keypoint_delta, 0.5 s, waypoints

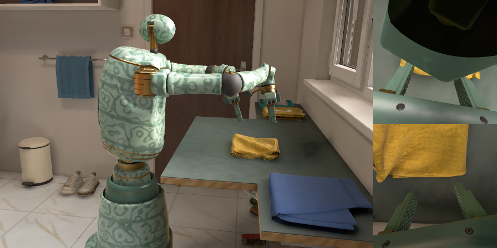R 382 366 1459, 16 96 -23, 15 21 97, 62. L 243 366 1488, 30 92 -25, -16 -21 -96, 62. Base. Camera 1289, 0 26 97, 100 -1 0

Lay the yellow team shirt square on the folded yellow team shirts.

R507508547500497494501500503 L508507546499499495500501504 B500500500
